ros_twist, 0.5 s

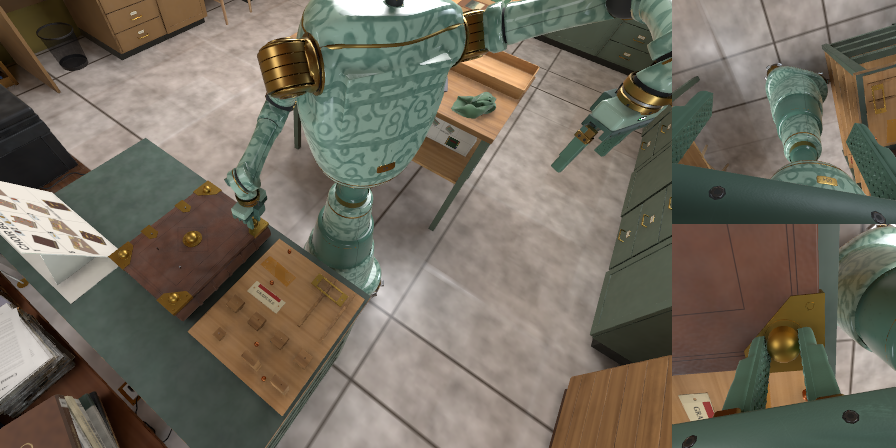R 28 -377 99, 0 0 -100, -60 80 0, 25. L 444 194 599, 1 0 -100, 0 -100 0, 110. Base. Camera 638 -447 1008, -46 29 -84, 41 91 8

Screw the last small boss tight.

right_twist: {linear: {x: 0.000, y: -0.001, z: 0.000}, angular: {x: 0.01, y: 0.00, z: 0.02}}
right_gripper: {position: 0.040}
left_twist: {linear: {x: 0.000, y: 0.000, z: 0.000}, angular: {x: 0.00, y: 0.00, z: 0.00}}
left_gripper: {position: 0.110}
cmd_vel: {linear: {x: 0.000, y: 0.000}, angular: {z: 0.000}}
